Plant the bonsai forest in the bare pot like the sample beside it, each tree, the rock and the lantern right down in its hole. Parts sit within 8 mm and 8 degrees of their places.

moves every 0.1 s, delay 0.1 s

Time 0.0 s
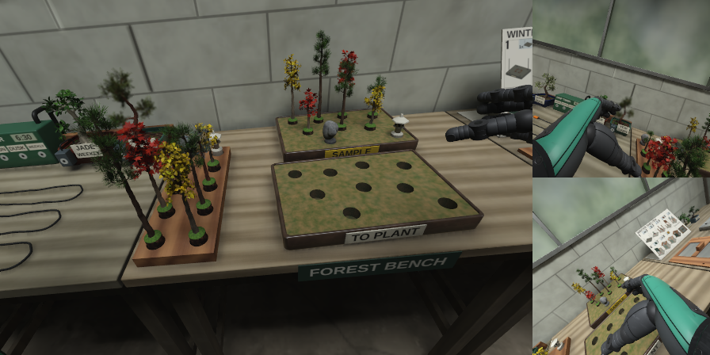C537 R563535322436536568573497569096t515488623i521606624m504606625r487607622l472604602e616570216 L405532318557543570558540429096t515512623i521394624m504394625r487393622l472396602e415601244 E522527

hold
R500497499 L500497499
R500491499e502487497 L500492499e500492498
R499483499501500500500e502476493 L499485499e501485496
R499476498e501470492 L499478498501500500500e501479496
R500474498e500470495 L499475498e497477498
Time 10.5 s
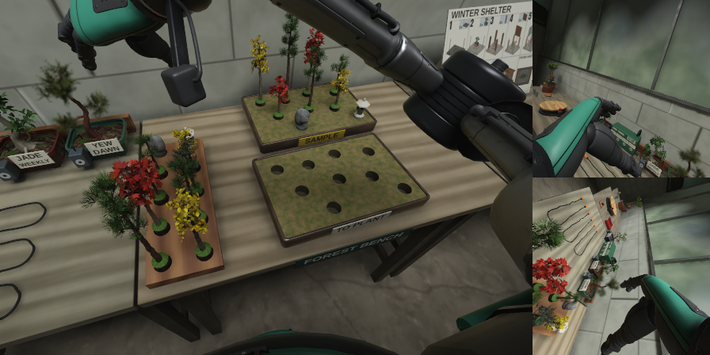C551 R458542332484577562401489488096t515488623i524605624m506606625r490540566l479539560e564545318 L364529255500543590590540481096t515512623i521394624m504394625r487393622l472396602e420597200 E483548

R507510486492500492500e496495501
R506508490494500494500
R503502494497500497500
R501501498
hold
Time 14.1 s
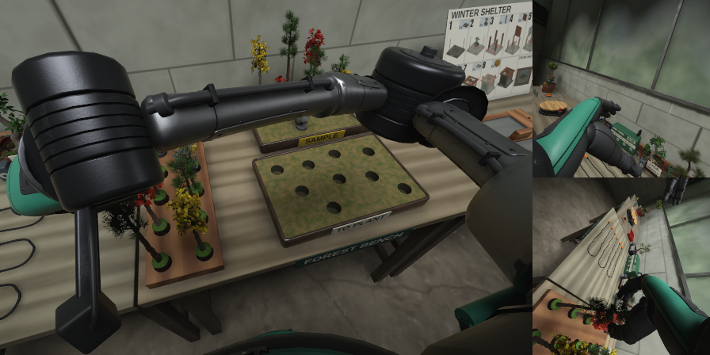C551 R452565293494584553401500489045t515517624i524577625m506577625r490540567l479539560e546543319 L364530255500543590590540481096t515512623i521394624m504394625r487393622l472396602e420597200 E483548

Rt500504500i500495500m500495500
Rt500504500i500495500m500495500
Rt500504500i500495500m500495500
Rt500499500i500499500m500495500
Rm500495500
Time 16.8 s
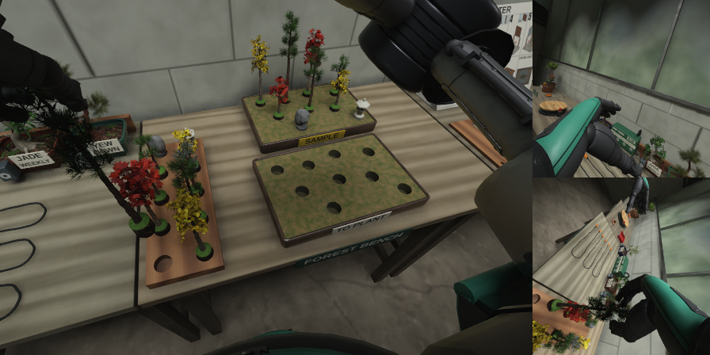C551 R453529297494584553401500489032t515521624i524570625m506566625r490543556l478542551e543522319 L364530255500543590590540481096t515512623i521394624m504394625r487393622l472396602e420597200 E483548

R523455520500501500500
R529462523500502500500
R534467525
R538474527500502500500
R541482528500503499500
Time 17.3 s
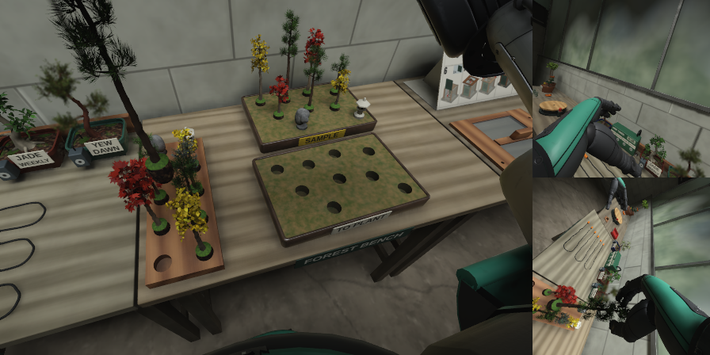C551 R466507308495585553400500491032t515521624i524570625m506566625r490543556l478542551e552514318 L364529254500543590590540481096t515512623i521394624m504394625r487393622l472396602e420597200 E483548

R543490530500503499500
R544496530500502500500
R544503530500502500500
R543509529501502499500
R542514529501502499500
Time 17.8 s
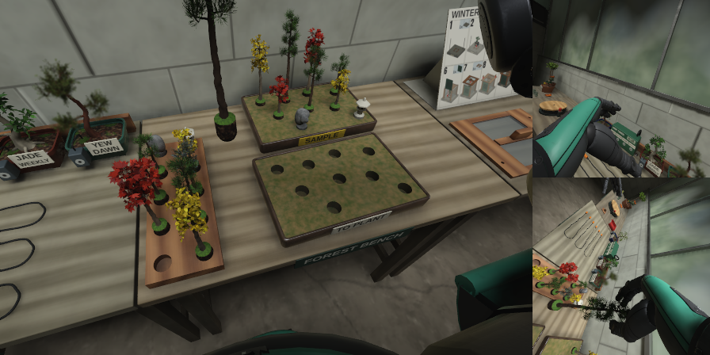C551 R490502324497585553400499495032t515521624i524570625m506566625r490543556l478542551e571520318 L364529254500543590590540481096t515512623i521394624m504394625r487393622l472396602e420597200 E483548

R541518529500502500500e540521487
R539523528500502500500e541521483
R537527527500502499500
R534531527500502499500
R531533526500502499500
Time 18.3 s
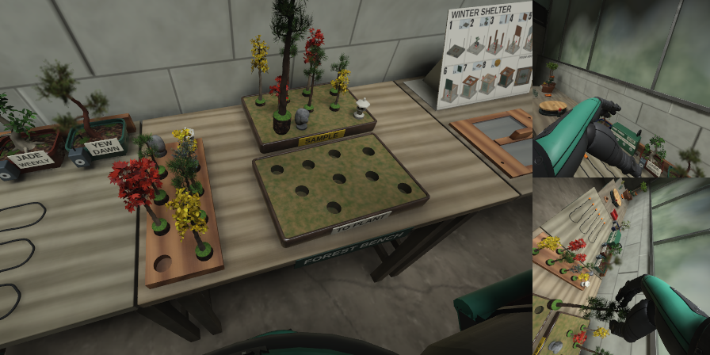C551 R511513340499584553400500499032t515521624i524570625m506566625r490543556l478542551e592532310 L364529255500543590590540481096t515512623i521394624m504394625r487393622l472396602e420597200 E483548

R528537525e527521477
R526540523500501500500
R522543522500501500500
R519544520
R514542516500501499500
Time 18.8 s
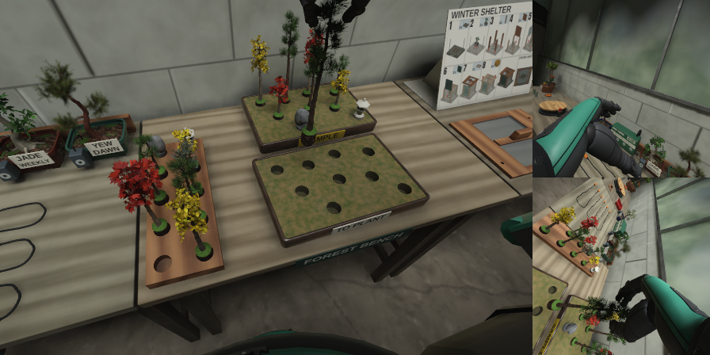C551 R526534353501585553400500501032t515521624i524570625m506566625r490543556l478542551e608542297 L364530255500543590590540481096t515512623i521394624m504394625r487393622l472396602e420597200 E483548

R510538512
R505531507
R502522503
R501511500
hold
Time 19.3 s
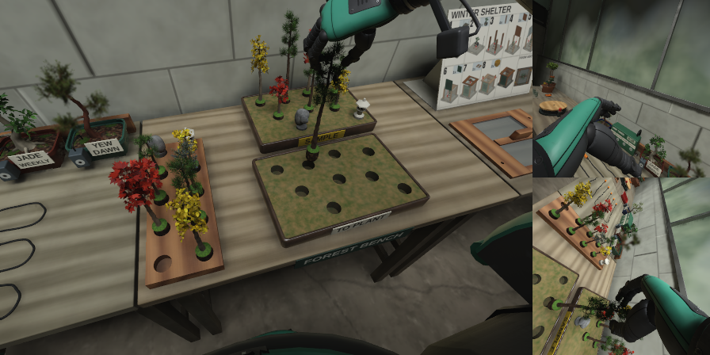C551 R531553359502585553400501502032t515521624i524570625m506565625r490543556l478542551e614543288 L364530255500543590590540481096t515512623i521394624m504394625r487393622l472396602e420597200 E483548

hold
hold
hold
hold
hold
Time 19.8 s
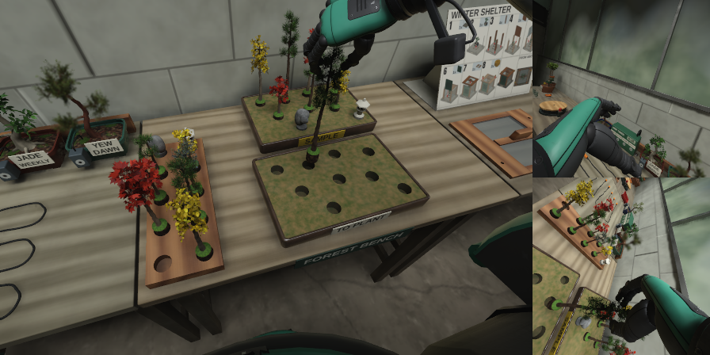C551 R531554359502585553400501502032t515521624i524570625m506565625r490543556l478542551e615543288 L364530255500543590590540481096t515512623i521394624m504394625r487393622l472396602e420597200 E483548

hold
hold
hold
R497501500
R495502499
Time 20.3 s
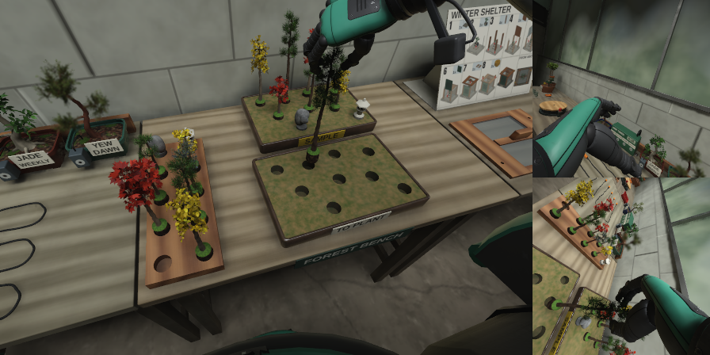C551 R531554359502585553400501502032t515521624i524570625m506565625r490543556l478542551e615543288 L364530255500543590590540481096t515512623i521394624m504394625r487393622l472396602e420597200 E483548

R496505499
R498508499
R500512500
R501514500
R500514500
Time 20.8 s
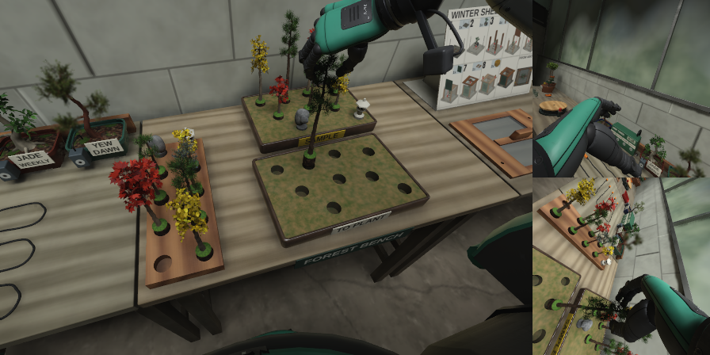C551 R529557359502585553400501502032t515521624i524570625m506565625r490543556l478542551e615544287 L364530255500543590590540481096t515512623i521394624m504394625r487393622l472396602e420597200 E483548

R500512500
R500508500
R500505499
R500503499
hold
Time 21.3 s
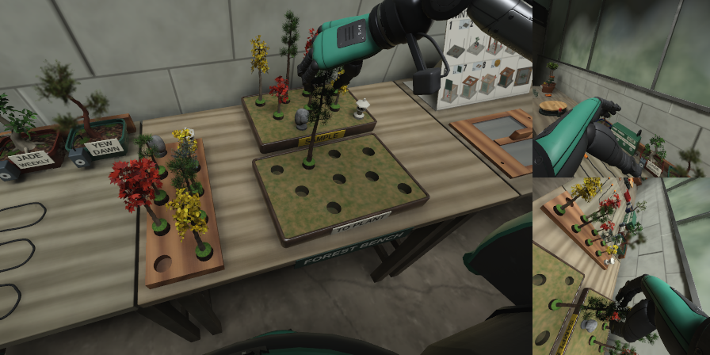C551 R530563359502585553400501502032t515521624i524570625m506566625r490543556l478542551e616544286 L364530255500543590590540481096t515512623i521394624m504394625r487393622l472396602e420597200 E483548

hold
R500499500t501509498i500495499m499495498
Rt500503500i500498500m500498500
Rt500499500i500501500m500501500
Rt500499500i500502500m500502500
Rt500499500i500502500m500502500
Rt500498500i500503500m500503500
Rt500495500i500505500m500507500r500499501l500499501
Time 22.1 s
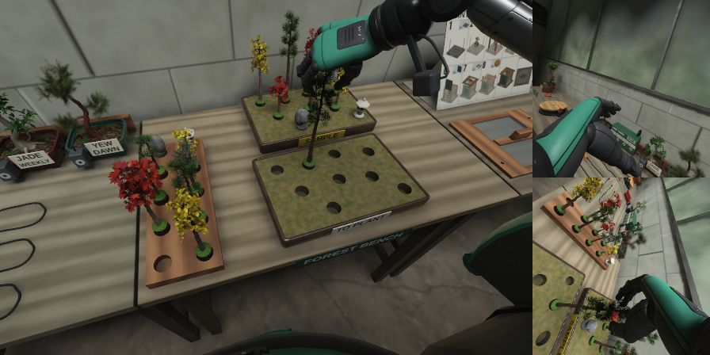C551 R530563359502585553400501502036t515519625i524572626m506567625r490543556l478542551e616544286 L364530255500543590590540481096t515512623i521394624m504394625r487393622l472396602e420597200 E483548

Rt500491500i500510500m500514500r500499502l501497503
Rt500494500r500498506l500499504
Rr500499504l500499503
R500499499r500499507l500500505
R500494496r500499505
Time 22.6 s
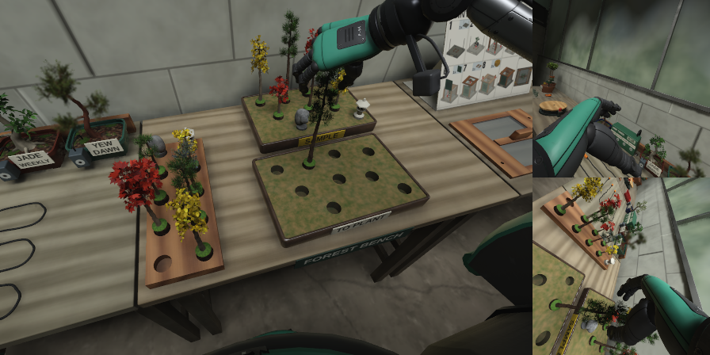C551 R530563359502585553400501502056t515511625i524582626m506582626r490541561l478540554e616544286 L364530255500543590590540481096t515512623i521394624m504394625r487393622l472396602e420597200 E483548

R500488493r500499503l501500504
R500482489r500500502
R499479487t500501500r500500501
R497482487
R494487489
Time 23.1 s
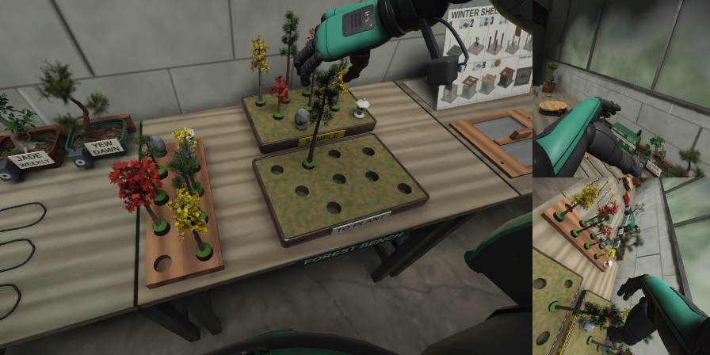C551 R529556354502585553400501502056t515511625i524582626m506582626r490540566l479539559e617541285 L364530255500543590590540481096t515512623i521394624m504394625r487393622l472396602e420597200 E483548

R485493488
R476499486501499501500
R467503483502497501500
R461505481502496500500
R457506480503495500500
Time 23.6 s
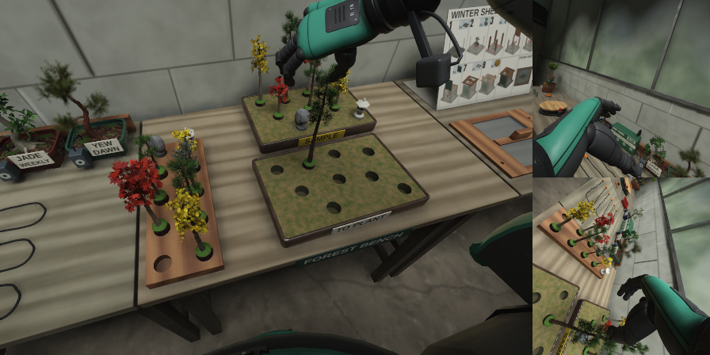C551 R519553347500584554400500500056t515511625i524582626m506582626r490540566l479539559e613545290 L364530255500543590590540481096t515512623i521394624m504394625r487393622l472396602e420597200 E483548

R455507479503495501500
R456507478503495501500
R456507478504494501500
R456508477504494501500
R457509476504494501500
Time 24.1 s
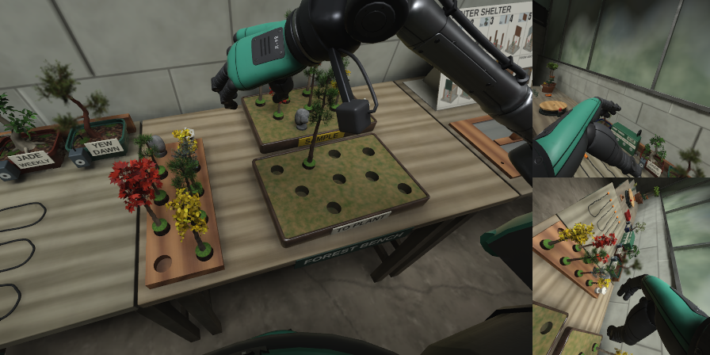C551 R495557335494580559400500490056t515511625i524582626m506582626r490540566l479539559e596555303 L364530255500543590590540481096t515512623i521394624m504394625r487393622l472396602e420597200 E483548

R458508475504494501500
R459508474503494501500
R459509473503494501500
R460509472503494501500
R461509471503494501500
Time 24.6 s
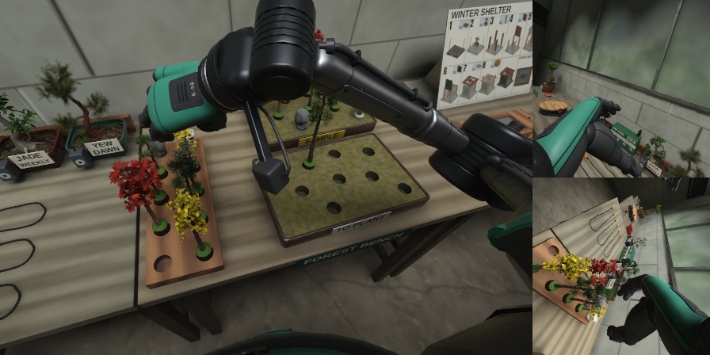C551 R472562321486576563402500480056t515511625i524582626m506582626r490540566l479539559e575562310 L364530255500543590590540481096t515512623i521394624m504394625r487393622l472396602e420597200 E483548

R463510470504495501500
R468511471503495501500
R473511474502496501500
R480511482
R487510491501499500500
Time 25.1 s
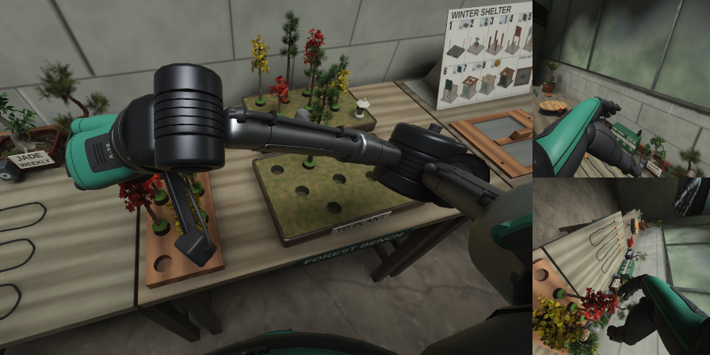C551 R453567306480572566404500471056t515511625i524582626m506582626r490540566l479539559e556566311 L364530255500543590590540481096t515512623i521394624m504394625r487393622l472396602e420597200 E483548

R494507497
R498503499
hold
hold
hold
hold
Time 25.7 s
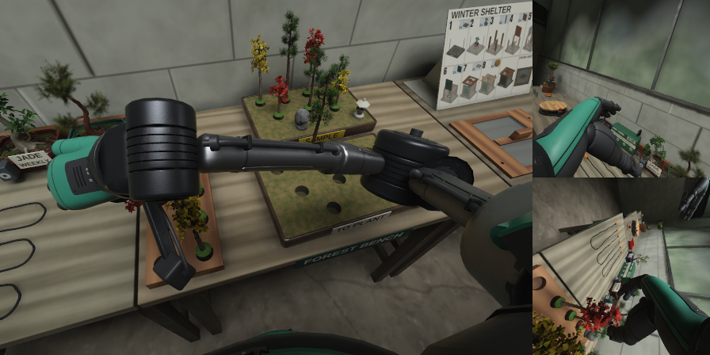C551 R449570304479572567405500470056t515511625i524582626m506582626r490540566l479539559e553568311 L364530255500543590590540481096t515512623i521394624m504394625r487393622l472396602e420597200 E483548

R498505506
R496511513500499500500
R495516517
R495517517500499501500t500502500i500498500m500498500
R495515514t500504500
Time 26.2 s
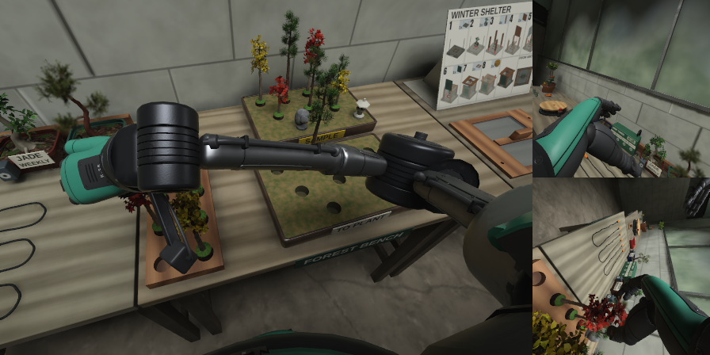C551 R448576309479572566405500469056t515511625i524582626m506582626r490540566l479539559e555569310 L364530255500543590590540481096t515512623i521394624m504394625r487393622l472396602e420597200 E483548

R497512510t500501500
R498506506
hold
R500500500
Rt500502500i500497500m500497500
Rt500504500i500495500m500494500
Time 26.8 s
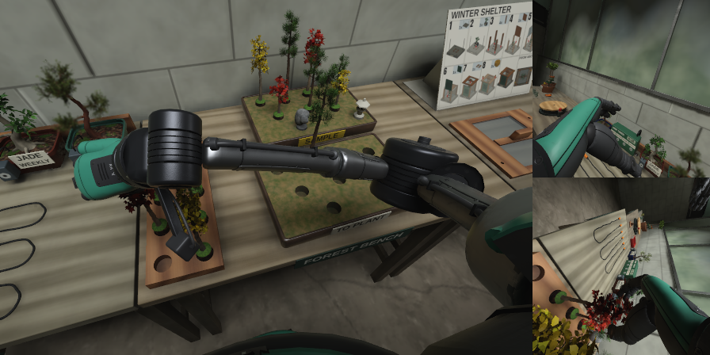C551 R446580313478572566405499469052t515513625i524581626m506580626r490540566l479539559e557570309 L364530255500543590590540481096t515512623i521394624m504394625r487393622l472396602e420597200 E483548

Rt500504500i500495500
Rt500500499i500499500m500494500
Rt500501500i500499500m500499500
Rt500506499i500497499m500498499r500500499
Rt501512499i499495499m500497498r500500497l500500497
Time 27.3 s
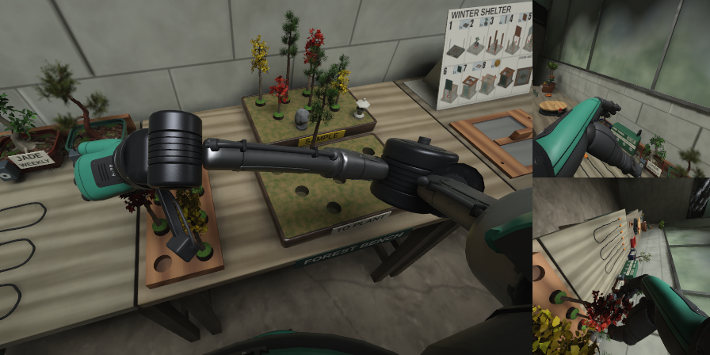C551 R446580313478572566405499469048t515513624i524578626m506574626r490540566l479539559e557570309 L364530255500543590590540481096t515512623i521394624m504394625r487393622l472396602e420597200 E483548

Rt501514498i499494499m500495498
Rt501512499r500500497l501500497
Ri500493499m500494499r500500497l501501498
Rt500512499r500500497l501501498
Rr500500497l500500498
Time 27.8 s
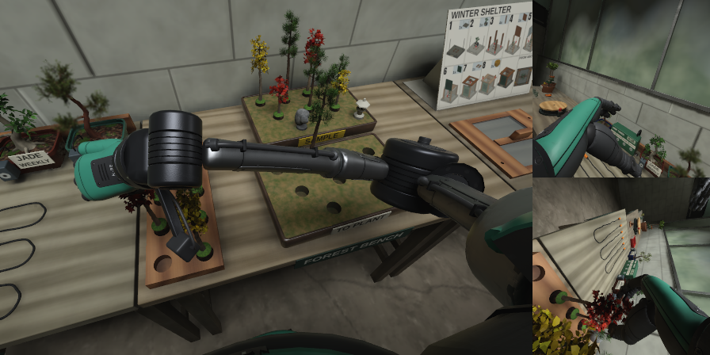C551 R446580313478572566405500469045t515515624i524577625m506574625r490540562l479540555e557570309 L364530255500543590590540481096t515512623i521394624m504394625r487393622l472396602e420597200 E483548

Rm500495499r500500497l500500498
R500498500
R500491500t501512498r500501498l500501498
R500484500
R500478499t501513498m500493498r500501498
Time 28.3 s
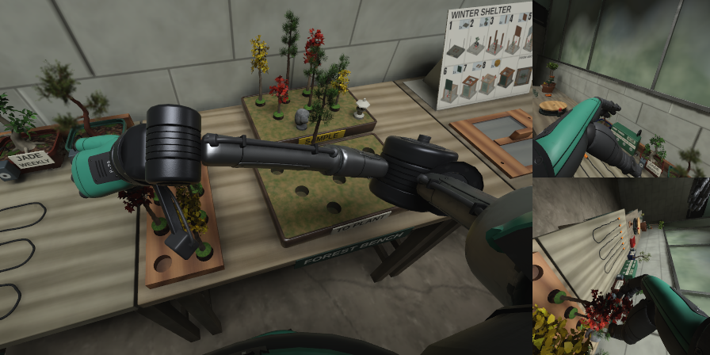C551 R446577313478572566405500469044t515516624i524576625m507574625r490540558l479541552e556570310 L364530255500543590590540481096t515512623i521394624m504394625r487393622l472396602e420597200 E483548

R500474500
R499467502i499493499r499501499l500501499
R497460505
R497454509
R499451514500499500500m499494499r500502499
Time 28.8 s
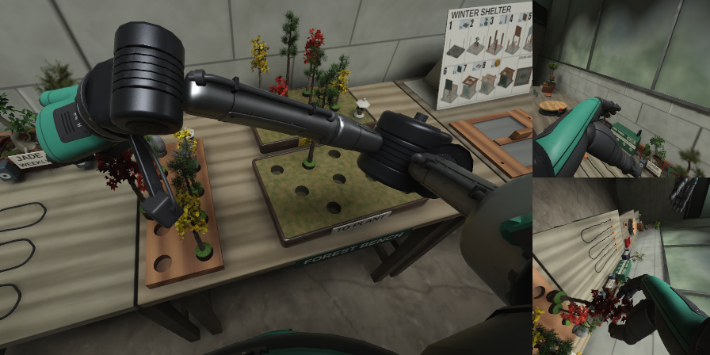C551 R445560314478572566405500469044t515516624i524576625m507574625r490542556l478542551e551562313 L364530255500543590590540481096t515512623i521394624m504394625r487393622l472396602e420597200 E483548

R502452519500498500500
R507454522500498500500
R513457525500497500500
R519460528500497501500
R524465530500496501500
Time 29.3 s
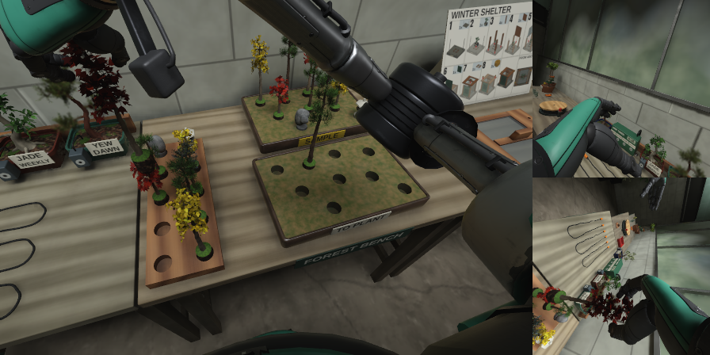C551 R449535326475572565406500465044t515516624i524576625m506574625r490543556l478542551e549549318 L364530255500543590590540481096t515512623i521394624m504394625r487393622l472396602e420597200 E483548

R529469531500496500500
R533474531500496500500
R536478531500496500500
R538482530500495500500
R540485530500495500500
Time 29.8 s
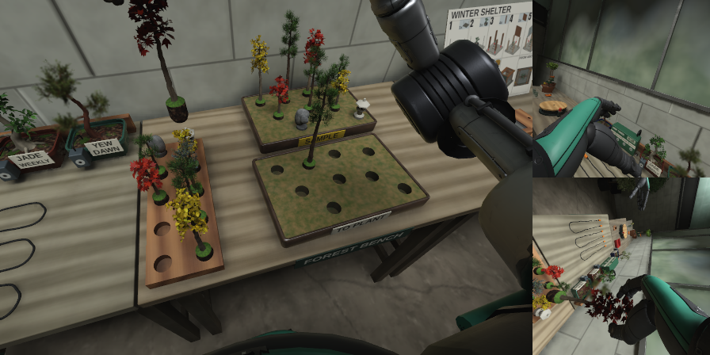C551 R466520342470572563410499457044t515516624i524576625m506574625r490543556l478542551e559543319 L364530255500543590590540481096t515512623i521394624m504394625r487393622l472396602e420597200 E483548

R542489529500496500500
R544492528500496499500
R545495526500496499500
R546498525500496500500
R546501524500495500500
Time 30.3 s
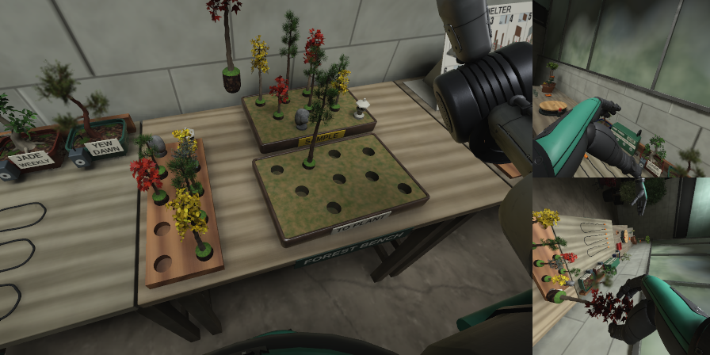C551 R489515358465572560414499450044t515516624i524576625m506574625r490543556l478542551e571543318 L364530255500543590590540481096t515512623i521394624m504394625r487393622l472396602e420597200 E483548

R547504523500495500500
R547507521500496499500
R547510519500496499500
R547513517501495500500e522502491
R547517515500495500500
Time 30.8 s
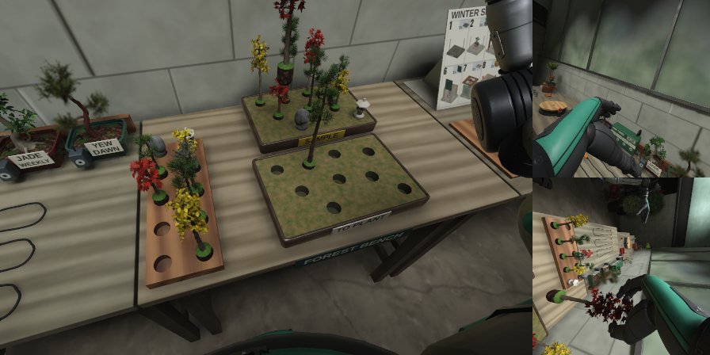C551 R514519369459571557419499442044t515516624i524576625m506574625r490543556l478542551e582544314 L364530255500543590590540481096t515512623i521394624m504394625r487393622l472396602e420597200 E483548

R546521512500496499500
R544524509500496499500
R541529506500495499500
R538534503500496499500
R533539499500496500500
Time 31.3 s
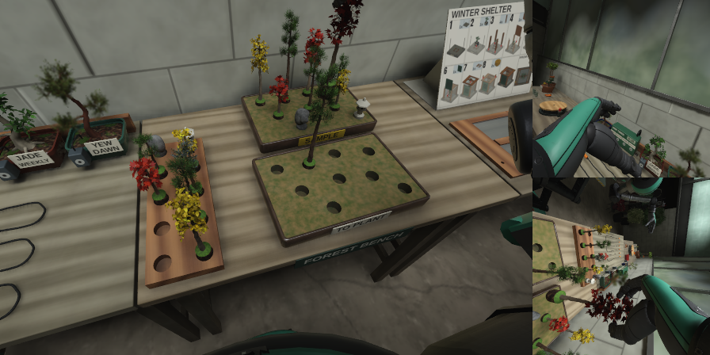C551 R538532375454571553424500435044t515516624i524576625m506574625r490543556l478542551e593548308 L364529254500543590590540481096t515512623i521394624m504394625r487393622l472396602e420597200 E483548

R527542495500496500500
R520545492
R515546491500498499500e518515477
R509544491
R504539493
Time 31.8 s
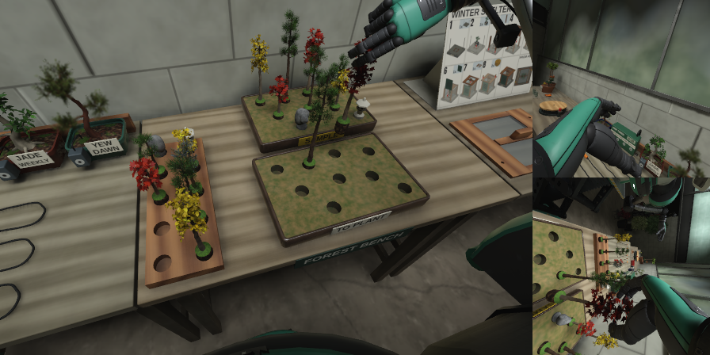C551 R550556372451571551428500431044t515516624i524576625m506574625r490543556l478542551e603557296 L364529254500543590590540481096t515512623i521394624m504394625r487393622l472396602e420597200 E483548

R501530495
R500521498
R500510499
R500503500
hold
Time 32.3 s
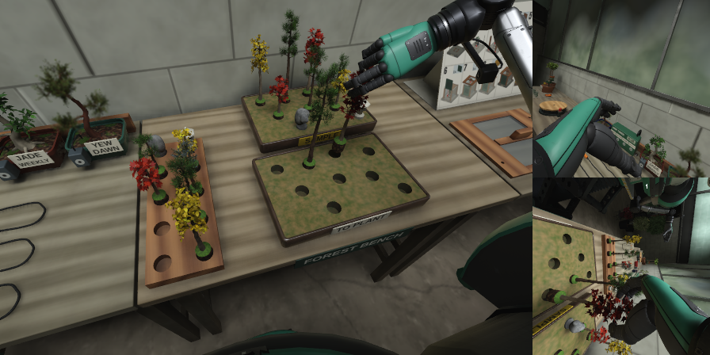C551 R551569370451571550428500431044t515516624i524576625m506574625r490543556l478542551e606562290 L364529254500543590590540481096t515512623i521394624m504394625r487393622l472396602e420597200 E483548

hold
hold
R499505500
R499511500
R499514500
R500515500
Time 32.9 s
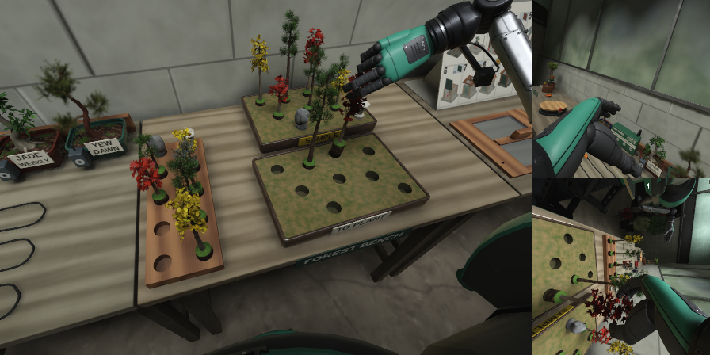C551 R550571370451571550428500431044t515516624i524576625m506574625r490543556l478542551e605563290 L364529254500543590590540481096t515512623i521394624m504394625r487393622l472396602e420597200 E483548

R500514500
R500512500
R500508500
R500505500
hold
